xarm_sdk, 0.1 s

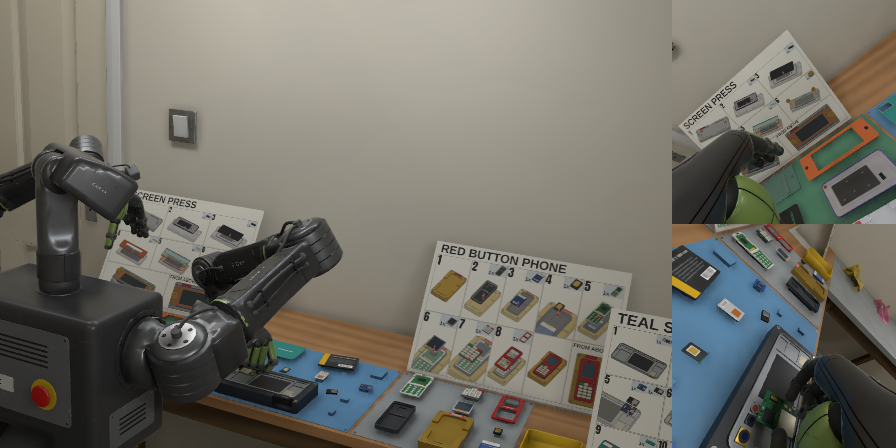R 411 -117 35, -8 4 -100, -5 -100 -4, 17, tips 17 24 107, 17 69 108, 7 44 67, -10 41 60, -22 41 54. L 472 236 246, 0 0 -100, -100 0 0, 96, tips 15 12 123, 21 -106 124, 4 -106 125, -13 -107 122, -28 -104 102. Base. Camera -855 -837 726, 89 39 -25, 41 -91 6
right.set_servo_cartesian([411.0, -117.3, 35.5, -177.9, 4.8, -2.7])
right.set_gripper_position(153)
right.move_thumb(17.3, 24.1, 106.5)
right.move_index(17.0, 68.6, 108.1)
right.move_middle(6.7, 44.1, 67.2)
right.move_ring(-10.0, 41.3, 59.8)
right.move_little(-21.5, 40.9, 53.7)
left.set_servo_cartesian([472.3, 236.0, 245.8, 179.8, -0.1, -89.9])
left.set_gripper_position(850)
left.move_thumb(15.0, 12.0, 123.1)
left.move_index(21.1, -105.6, 124.2)
left.move_middle(4.0, -106.2, 125.3)
left.move_ring(-12.6, -106.9, 121.5)
left.move_little(-28.2, -104.4, 102.2)
base.move(0.0, 0.0, 0.0)

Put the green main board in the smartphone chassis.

right.set_servo_cartesian([400.2, -104.6, 32.6, -177.7, 5.3, -2.2])
right.set_gripper_position(22)
right.move_thumb(17.0, 26.3, 105.3)
right.move_index(18.1, 64.4, 106.8)
right.move_middle(6.6, 44.1, 67.1)
right.move_ring(-10.1, 41.4, 59.7)
right.move_little(-21.4, 40.4, 54.3)
left.set_servo_cartesian([472.3, 235.8, 246.2, 179.8, 0.0, -89.9])
base.move(-0.2, 0.2, 0.0)
